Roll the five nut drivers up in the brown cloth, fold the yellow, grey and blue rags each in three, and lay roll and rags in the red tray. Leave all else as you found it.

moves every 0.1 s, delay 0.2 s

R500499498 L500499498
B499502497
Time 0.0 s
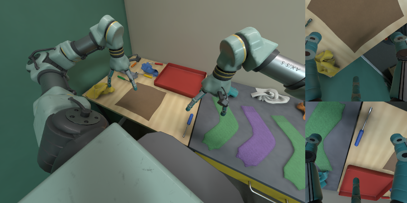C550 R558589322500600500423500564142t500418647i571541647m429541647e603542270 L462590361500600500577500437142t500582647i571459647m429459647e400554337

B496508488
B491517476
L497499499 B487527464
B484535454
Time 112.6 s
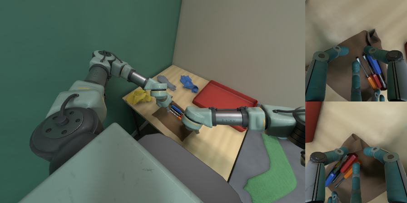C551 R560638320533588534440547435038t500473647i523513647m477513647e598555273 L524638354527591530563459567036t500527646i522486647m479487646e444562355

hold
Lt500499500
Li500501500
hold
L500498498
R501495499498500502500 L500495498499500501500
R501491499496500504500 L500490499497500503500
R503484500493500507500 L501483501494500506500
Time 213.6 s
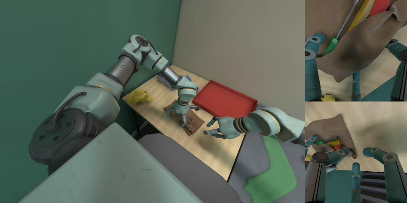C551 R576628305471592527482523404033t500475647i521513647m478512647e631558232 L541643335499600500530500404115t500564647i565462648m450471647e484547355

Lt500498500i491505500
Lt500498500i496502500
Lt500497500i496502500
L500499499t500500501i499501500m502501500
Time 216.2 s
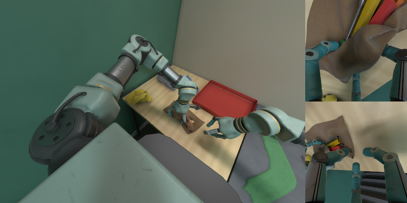C551 R576628305471592527482523404033t500475647i521513647m478512647e631558232 L541643337499600500529501404076t500548647i541476646m463479646e484547355

hold
hold
hold
hold
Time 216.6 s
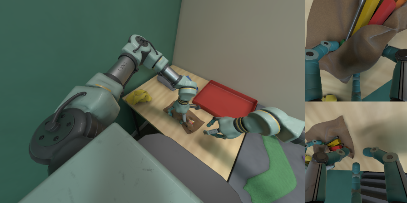C551 R576628305471592527482523404033t500475647i521513647m478512647e631558232 L541643337499600500529501404076t500548647i541476646m463479646e484547355

hold
hold
hold
hold
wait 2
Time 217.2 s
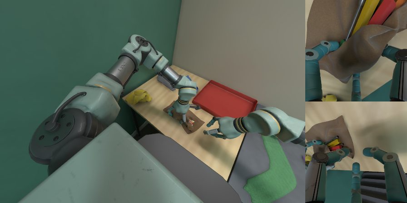C551 R576628305471592527482523404033t500475647i521513647m478512647e631558232 L541643337499600500529501404076t500548647i541476646m463479646e484547355

hold
hold
Lm500499500
Lt500505500i504498501m494496501
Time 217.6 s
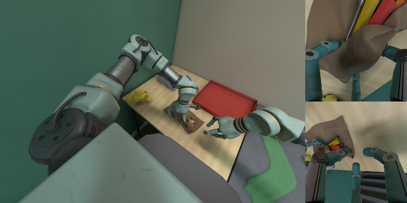C551 R576628305471592527482523404033t500475647i521513647m478512647e631558232 L541643337499600500529501404076t500548647i541476646m463479646e484547355

Lt500512500i511494501m486492501
Lt500514500i513493500m484491500
Li510494499
hold
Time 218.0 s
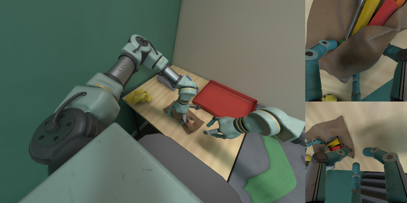C551 R576628305471592527482523404033t500475647i521513647m478512647e631558232 L541643337499600500529501404092t500556647i547473648m455474647e484547355

Lm497498500
hold
hold
hold
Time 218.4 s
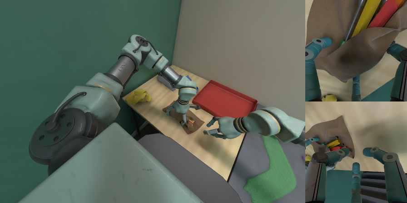C551 R576628305471592527482523404033t500475647i521513647m478512647e631558232 L541643337499600500529501404109t500563647i554469647m446469647e484547355

hold
hold
hold
hold
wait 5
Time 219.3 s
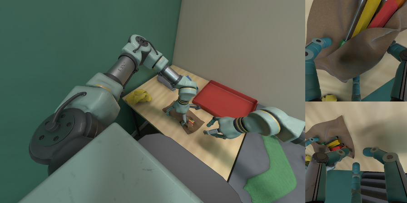C551 R576628305471592527482523404033t500475647i521513647m478512647e631558232 L541643337499600500529501404110t500563647i554469646m445469647e484547355

hold
hold
hold
hold
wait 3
